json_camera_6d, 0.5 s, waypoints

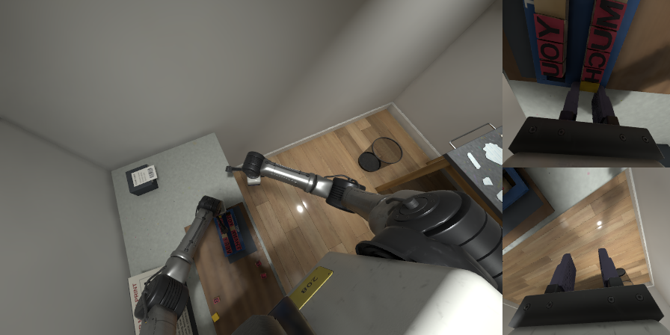R 8 51 851, 0 37 93, -8 -93 37, 40. L -164 218 905, 0 37 93, -94 32 -13, 24. Base. Head -40 69. Camera 965, 0 -36 -93
{"right": {"position": [0.008, 0.051, 0.851], "rotation": [-0.997, 0.072, -0.029, -0.078, -0.927, 0.366], "gripper": 0.040}, "left": {"position": [-0.164, 0.218, 0.905], "rotation": [0.348, 0.872, -0.343, -0.938, 0.324, -0.127], "gripper": 0.024}, "base": [0.000, 0.000, 0.000], "head": [-0.694, 1.199]}

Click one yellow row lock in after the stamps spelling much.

{"right": {"position": [0.008, 0.051, 0.851], "rotation": [-0.997, 0.072, -0.028, -0.078, -0.927, 0.366], "gripper": 0.040}, "left": {"position": [-0.164, 0.220, 0.908], "rotation": [0.356, 0.869, -0.343, -0.934, 0.332, -0.130], "gripper": 0.041}, "base": [0.000, 0.000, 0.000], "head": [-0.694, 1.199]}
